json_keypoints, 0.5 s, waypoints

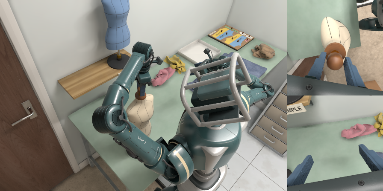R 373 -361 366, 76 10 -65, 13 -99 0, 100. L 345 95 517, 0 1 -100, -90 44 1, 39. Base. Camera -131 559 1201, 47 -48 -74, -68 -73 4
{"right": {"points": [281.9, -373.7, 443.2, 364.7, -301.8, 366.0, 380.6, -420.4, 365.4]}, "left": {"points": [345.7, 93.7, 636.5, 318.8, 107.8, 516.7, 371.8, 81.4, 516.4]}, "base": [0.0, 0.0, 0.000]}

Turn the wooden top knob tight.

{"left": {"points": [345.6, 93.9, 636.6, 321.5, 76.4, 516.6, 368.5, 112.3, 516.5]}, "base": [0.0, -0.1, 0.000]}
